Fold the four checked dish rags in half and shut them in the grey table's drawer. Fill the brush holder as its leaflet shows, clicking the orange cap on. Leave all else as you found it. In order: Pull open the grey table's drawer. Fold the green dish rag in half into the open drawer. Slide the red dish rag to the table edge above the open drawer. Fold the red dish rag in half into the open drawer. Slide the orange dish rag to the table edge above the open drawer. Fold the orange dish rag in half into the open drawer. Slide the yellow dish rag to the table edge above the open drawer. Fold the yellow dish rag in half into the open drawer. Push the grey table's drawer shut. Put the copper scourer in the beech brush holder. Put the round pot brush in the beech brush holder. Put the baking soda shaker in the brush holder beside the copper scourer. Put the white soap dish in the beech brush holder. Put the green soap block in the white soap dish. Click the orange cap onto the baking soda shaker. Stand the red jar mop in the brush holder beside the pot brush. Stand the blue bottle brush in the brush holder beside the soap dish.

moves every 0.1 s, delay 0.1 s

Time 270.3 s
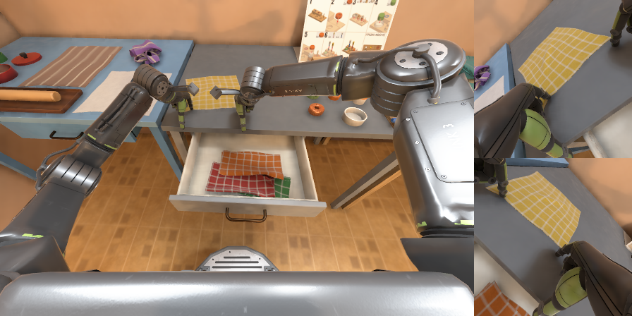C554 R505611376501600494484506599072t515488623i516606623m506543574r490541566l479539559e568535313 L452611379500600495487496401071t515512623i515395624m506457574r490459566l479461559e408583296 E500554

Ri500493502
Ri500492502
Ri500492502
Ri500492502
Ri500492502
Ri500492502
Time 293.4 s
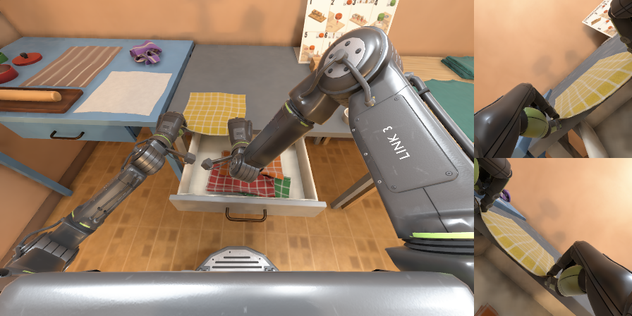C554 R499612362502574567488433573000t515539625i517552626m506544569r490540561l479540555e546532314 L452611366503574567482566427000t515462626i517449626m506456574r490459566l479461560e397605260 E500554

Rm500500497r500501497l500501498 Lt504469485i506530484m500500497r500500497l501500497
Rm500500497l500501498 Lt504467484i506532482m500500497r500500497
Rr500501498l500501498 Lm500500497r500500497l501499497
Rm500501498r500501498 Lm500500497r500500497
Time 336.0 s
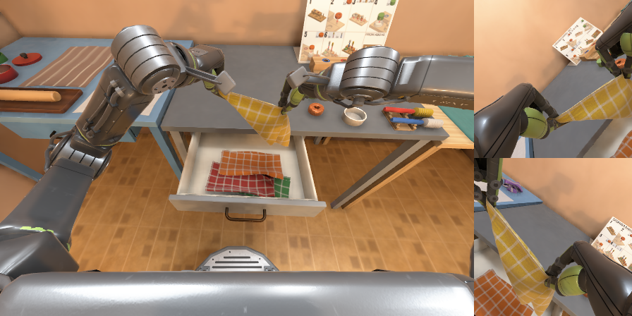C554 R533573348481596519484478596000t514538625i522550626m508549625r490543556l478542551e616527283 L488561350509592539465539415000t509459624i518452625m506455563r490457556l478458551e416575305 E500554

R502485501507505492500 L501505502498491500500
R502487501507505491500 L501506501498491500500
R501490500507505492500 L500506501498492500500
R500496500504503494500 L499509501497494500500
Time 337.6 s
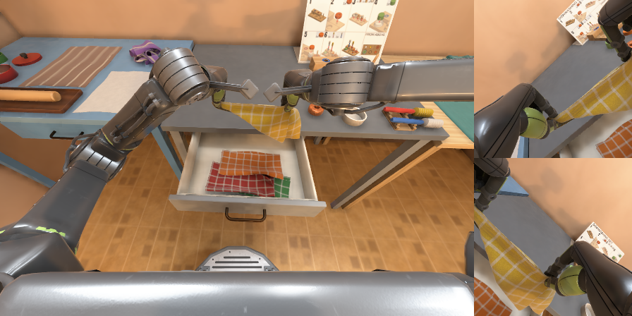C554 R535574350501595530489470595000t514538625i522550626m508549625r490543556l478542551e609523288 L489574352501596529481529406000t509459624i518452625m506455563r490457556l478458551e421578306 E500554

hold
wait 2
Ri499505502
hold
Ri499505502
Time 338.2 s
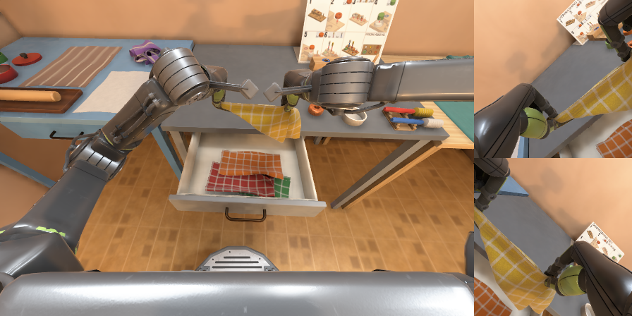C554 R535574350501595530489470595000t514539625i522551626m508550625r490543556l478542551e609523288 L489573352501596529481529406000t509459624i518452625m506455563r490457556l478458551e421578306 E500554

Ri499505501
Ri499505501
Ri499505501
Ri499505501
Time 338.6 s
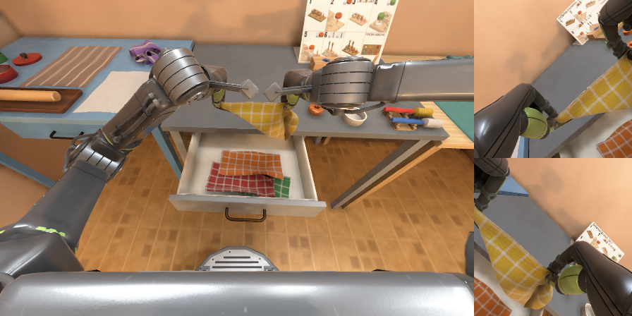C554 R535574350501595530489470595000t516545624i521559628m509552626r490543556l478542551e610523288 L489574352501596529481529406000t509459624i518452625m506455563r490457556l478458551e421578306 E500554

Ri500505501
hold
Ri500505501
Ri499505500
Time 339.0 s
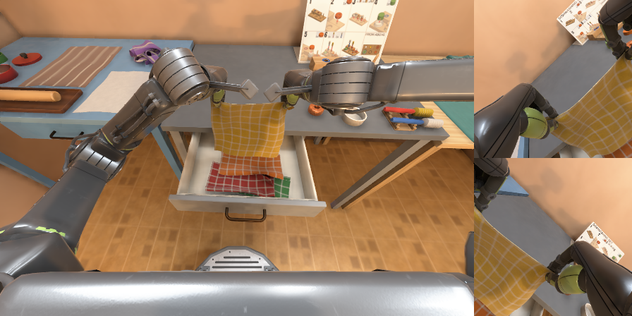C554 R535574350501595530489470595000t518547623i521562628m509553626r490543556l478542551e610523288 L489574352501596529481529406000t509459624i518452625m506455563r490457556l478458551e421578306 E500554

Rt500521489i499505500
hold
hold
R498499499
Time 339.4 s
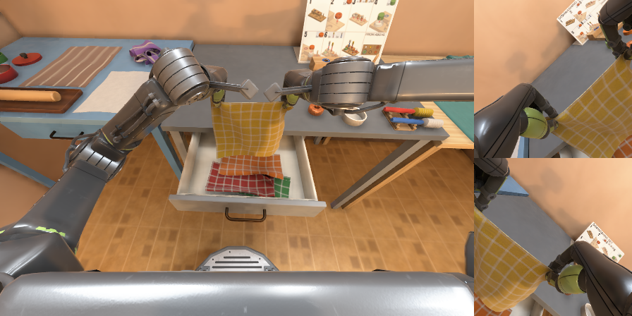C554 R535574350501595530489470595000t519549623i521563628m509553626r490543556l478542551e610523288 L489574352501596529481529406000t509459624i518452625m506455563r490457556l478458551e421578306 E500554

Ri500505501
Ri500505501
Ri500505501
Ri500505500
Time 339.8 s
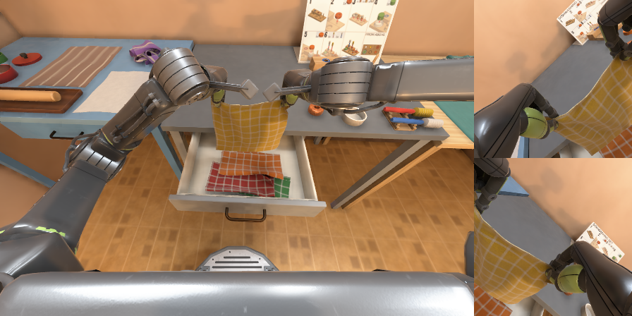C554 R535574350501595530489470595000t522554620i521568629m507549625r490543556l478542551e609523288 L489574352501596529481529406000t509459624i518452625m506455563r490457556l478458551e421578306 E500554

Ri500505500
Ri500505500
hold
Ri500505500
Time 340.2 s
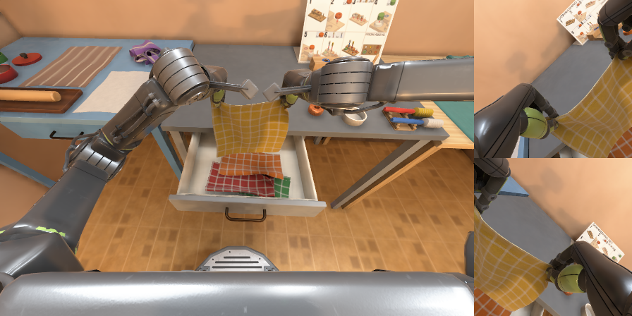C554 R535574350501595530489470595000t522555620i521571629m507547624r490543556l478542551e609523288 L489574352501596529481529406000t509459624i518452625m506455563r490457556l478458551e421578306 E500554

hold
Ri500505500
Ri500505500
Ri500505500
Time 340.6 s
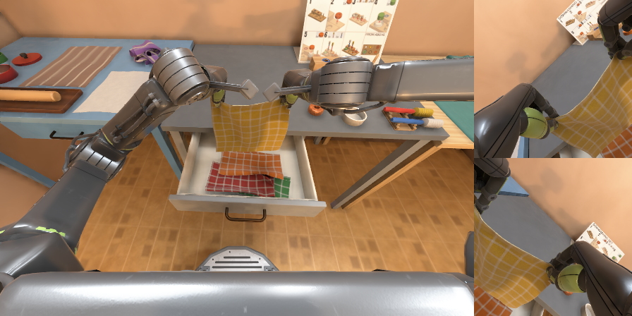C554 R535574350501595530489470595000t522557619i521573629m506544622r490543556l478542551e609523288 L489574352501596529481529406000t509459624i518452625m506455563r490457556l478458551e421578306 E500554

Ri500505500
Ri500505500
Ri500505500
Ri500505500
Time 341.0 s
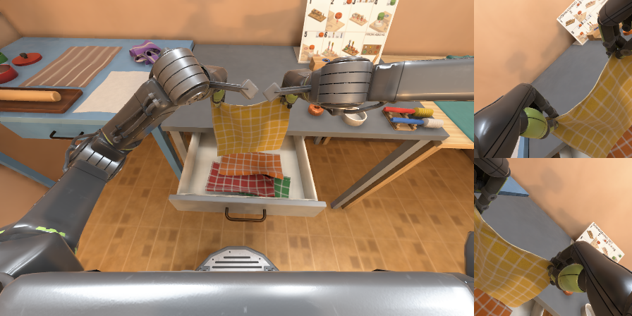C554 R535574350501595530489470595000t523560617i522577630m506542621r490543556l478542551e609523288 L489574352501596529481529406000t509459624i518452625m506455563r490457556l478458551e421578306 E500554

Ri500505500
Ri500505500
Ri499505499
Ri499505499
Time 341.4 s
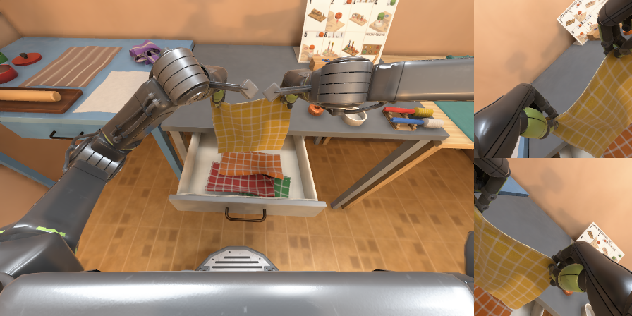C554 R535574350501595530489470595000t522563616i522583629m506541620r490543556l478542551e609523288 L489574352501596529481529406000t509459624i518452625m506455563r490457556l478458551e421578306 E500554

Ri500505499
Ri500501500
Ri500499500
hold
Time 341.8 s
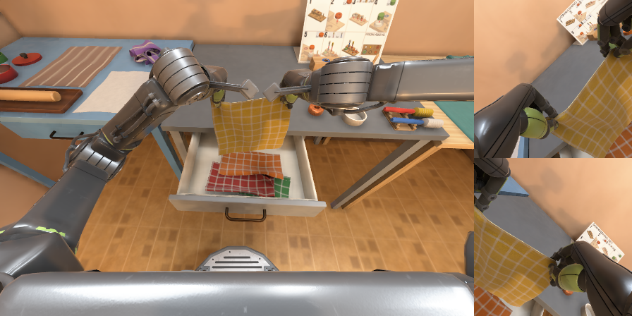C554 R535574350501595530489470595000t522563616i522588628m505541620r490543556l478542551e609523288 L489574352501596529481529406000t509459624i518452625m506455563r490457556l478458551e421578306 E500554

hold
Ri500499500
hold
hold
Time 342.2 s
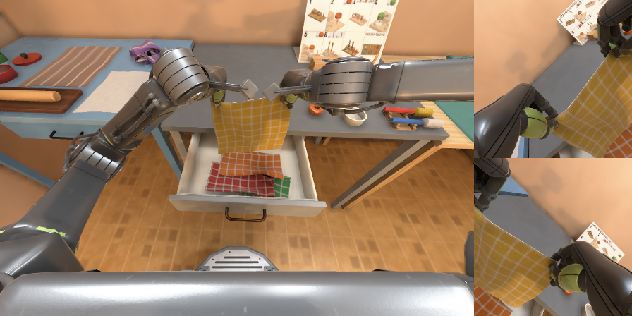C554 R535574350501595530489470595000t522563616i521586628m505541620r490543556l478542551e609523288 L489574352501596529481529406000t509459624i518452625m506455563r490457556l478458551e421578306 E500554

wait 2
Ri500505499
Ri500496500
Ri501489500
hold
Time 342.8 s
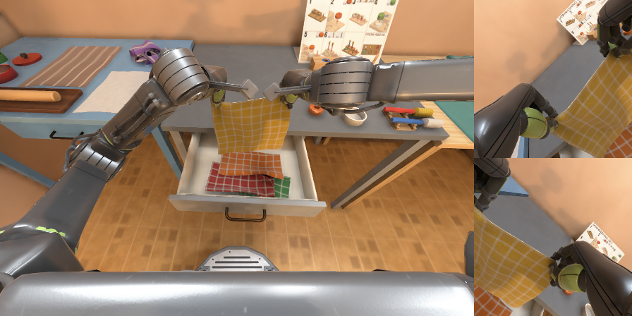C554 R535574350501595530489470595000t522563616i521587628m505541620r490543556l478542551e609523288 L489574352501596529481529406000t509459624i518452625m506455563r490457556l478458551e421578306 E500554

Ri500489500
Ri499489499
Ri499489499
Ri499489499
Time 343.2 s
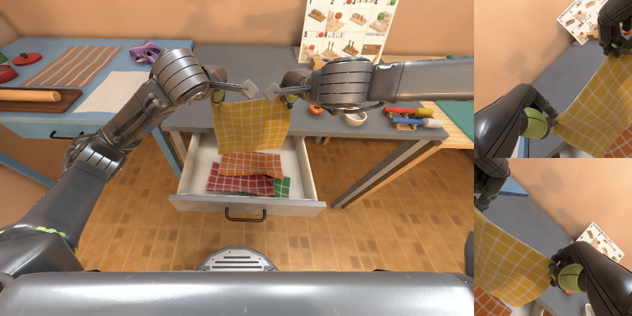C554 R535574350501595530489470595000t522563616i522576628m505540620r490543556l478542551e609523288 L489574352501596529481529406000t509459624i518452625m506455563r490457556l478458551e421578306 E500554

hold
Ri499489498
hold
hold
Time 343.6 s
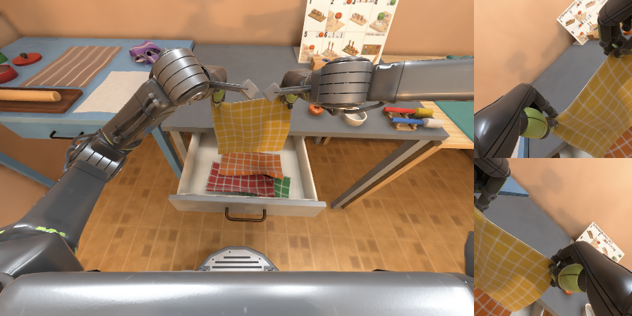C554 R535574350501595530489470595000t522562616i522575628m505540620r490543556l478542551e609523288 L489574352501596529481529406000t509459624i518452625m506455563r490457556l478458551e421578306 E500554

Ri499489498
hold
hold
hold
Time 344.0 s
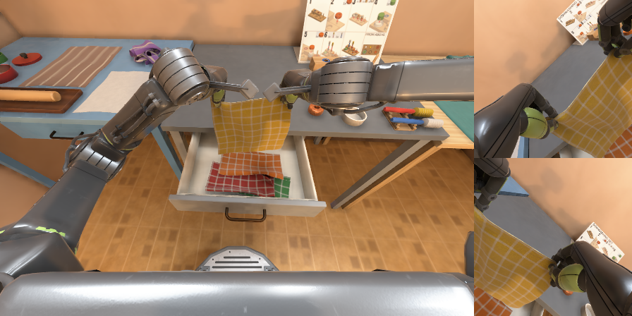C554 R535574350501595530489470595000t522563616i522574628m505540620r490543556l478542551e609523288 L489574352501596529481529406000t509459624i518452625m506455563r490457556l478458551e421578306 E500554

hold
hold
hold
hold
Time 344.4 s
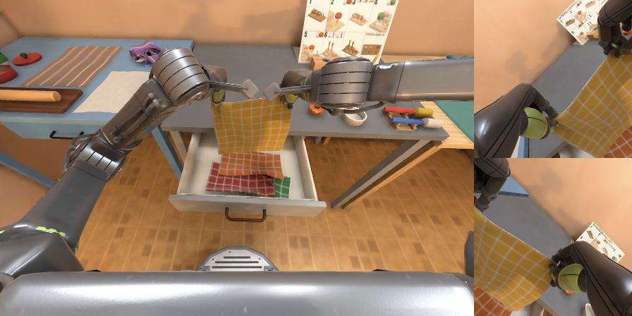C554 R535574350501595530489470595000t522563616i522574628m505540620r490543556l478542551e609523288 L489574352501596529481529406000t509459624i518452625m506455563r490457556l478458551e421578306 E500554

hold
hold
hold
hold
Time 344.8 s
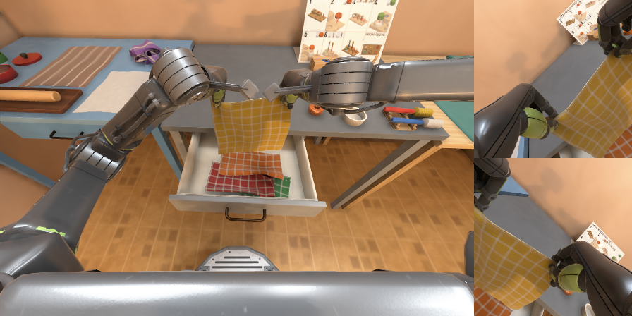C554 R535574350501595530489470595000t522563616i522574628m505540620r490543556l478542551e609523288 L489574352501596529481529406000t509459624i518452625m506455563r490457556l478458551e421578306 E500554

hold
hold
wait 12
R501500497 L499500500
R503502494 L499501501
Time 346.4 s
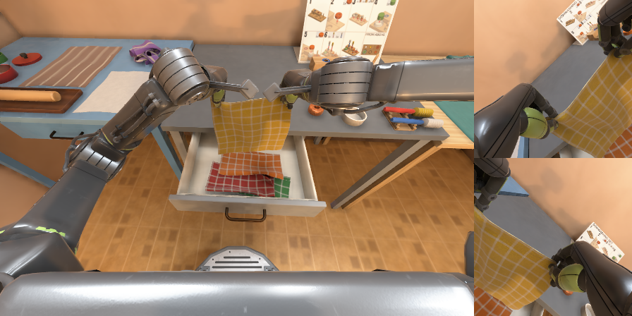C554 R535574350501595530489470595000t522563616i522574628m505540620r490543556l478542551e609523288 L489574352501596529481529406000t509459624i518452625m506455563r490457556l478458551e421578306 E500554

R504504493 L499503502
R505506492499500500500 L499505502
R504508493 L499507502
R503509495 L498509501
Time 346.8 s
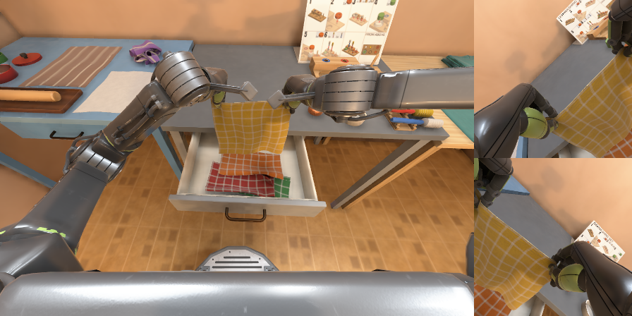C554 R537576347501596529489471595000t522563616i522575628m505540620r490543556l478542551e611524287 L489576353501596529481529406000t509459624i518452625m506455563r490457556l478458551e421579305 E500554

R502511497499500500500 L498511500
R501512498 L498512499499500500500
R501512498499501500500 L497512498
R501511496498501500500 L497512496498499500500
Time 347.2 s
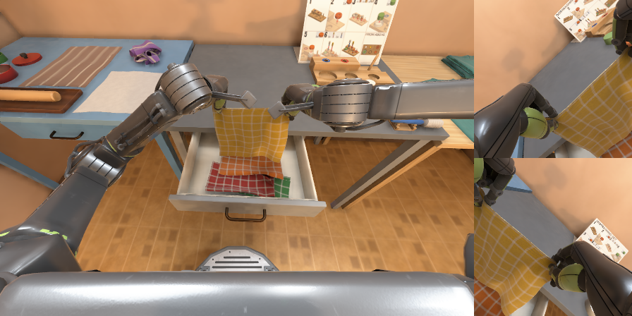C554 R537581346501596528488472595000t522563616i522575628m505540620r490543556l478542551e612527287 L489581353502596528481528406000t509459624i518452625m506455563r490457556l478458551e420582304 E500554

R501511493 L498511493
R501509491498500500500 L498510490498500500500e495503496
R500508489497500500500 L497508489498500501500
R500507488497501500500 L497507489497500501500
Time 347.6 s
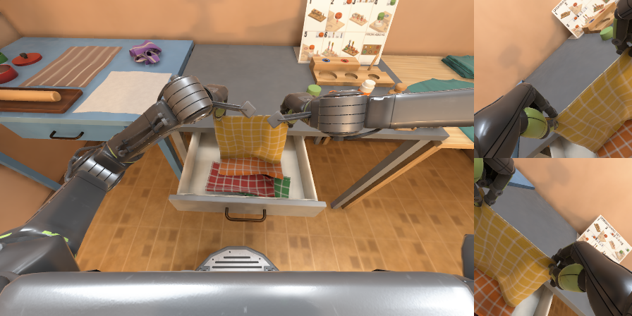C554 R537586343501597525488475596000t522563616i522574628m505540620r490543556l478542551e612529288 L489586350502597526481526405000t509459624i518452625m506455563r490457556l478458551e419584302 E500554

R500506488497501500500 L497507488496500500500
R501505488497501500500 L497506487496500500500
R501505488497501500500 L497506488497500500500
R500505488497501500500 L497506488497500501500
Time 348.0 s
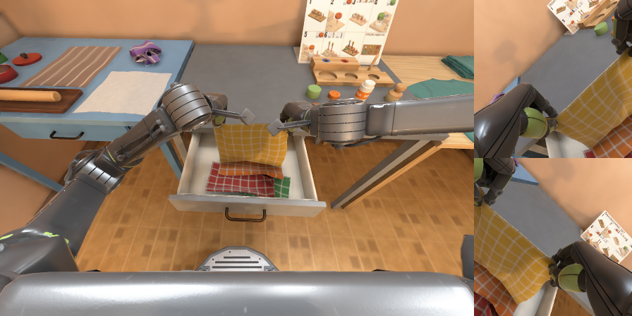C554 R537589338501598521489479597000t522563616i522574628m505540620r490543556l478542551e612530288 L489589345502598521481521404000t509459624i518452625m506455563r490457556l478458551e418586301 E500554

R500506488497500500500 L497507488497499501500
R500506489497500500500e501498499 L498507489497499500500
R501507489496501500500 L498508489496500500500
R500507489496501500500 L497508489496500501500
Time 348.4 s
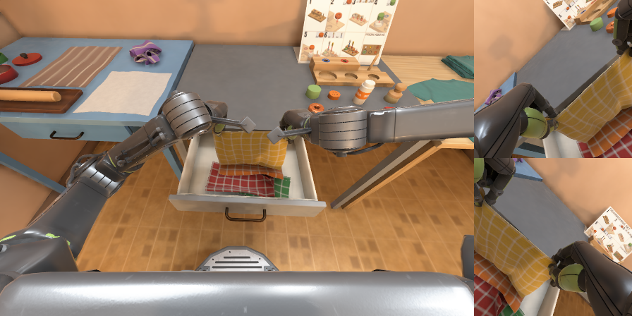C554 R536592334500599516488484598000t522563616i522574628m505540620r490543556l478542551e613530288 L488592341501599517481517403000t509459624i518452625m506455563r490457556l478458551e418588299 E500554

R500507489497501500500 L497508489497500501500
R501507489497501500500 L497508489497500500500
R501507489497500500500 L497508489497500500500
R500508489497500500500 L497508489497500501500
